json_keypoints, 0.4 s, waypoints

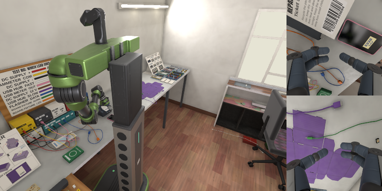R 219 -848 926, 0 0 -100, 99 12 0, 28, tips 0 -23 129, 12 22 130, -12 22 130. L 265 -277 884, 9 2 -100, -99 -10 -9, 23, tips 0 21 129, 12 -19 130, -12 -20 131. Base. Camera -449 709 1757, 28 -82 -50, -94 -33 2
{"right": {"points": [218.8, -848.4, 1045.9, 195.1, -851.0, 925.9, 242.7, -845.3, 925.9], "thumb": [0.0, -22.8, 129.3], "index": [11.5, 22.2, 130.4], "middle": [-11.5, 22.2, 130.3]}, "left": {"points": [254.6, -280.1, 1003.5, 243.8, -279.6, 882.1, 286.2, -275.3, 885.9], "thumb": [0.0, 20.6, 129.2], "index": [11.5, -19.0, 130.3], "middle": [-11.5, -19.5, 130.5]}, "base": [0.0, 0.0, 0.000]}

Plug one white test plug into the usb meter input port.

{"right": {"points": [218.6, -848.2, 1046.0, 194.8, -850.8, 926.0, 242.7, -845.0, 926.1], "index": [11.5, 22.6, 130.4], "middle": [-11.5, 22.3, 130.4]}, "left": {"points": [193.6, -337.4, 995.0, 179.0, -339.3, 874.1, 214.1, -317.0, 876.6], "thumb": [0.0, 20.7, 129.2], "index": [11.5, -18.5, 130.2], "middle": [-11.5, -19.6, 130.4]}, "base": [0.2, 0.0, 0.000]}
